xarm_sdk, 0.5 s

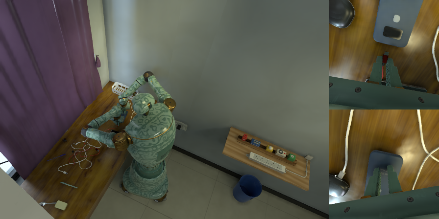R 462 -87 283, 1 0 -100, -58 -81 0, 15. L 398 35 284, 2 -4 -100, -87 -49 0, 10. Base. Camera -570 743 2120, 35 -50 -80, -71 -69 12
right.set_servo_cartesian([462.2, -86.8, 282.9, -180.0, -0.5, -35.6])
right.set_gripper_position(118)
left.set_servo_cartesian([397.6, 34.7, 284.0, 180.0, -2.6, -60.5])
left.set_gripper_position(75)
base.move(0.0, 0.0, 0.0)

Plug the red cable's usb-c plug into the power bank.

right.set_servo_cartesian([461.1, -87.8, 271.4, -180.3, -0.5, -35.6])
right.set_gripper_position(121)
left.set_servo_cartesian([399.3, 32.2, 274.6, 179.9, -2.6, -60.6])
left.set_gripper_position(41)
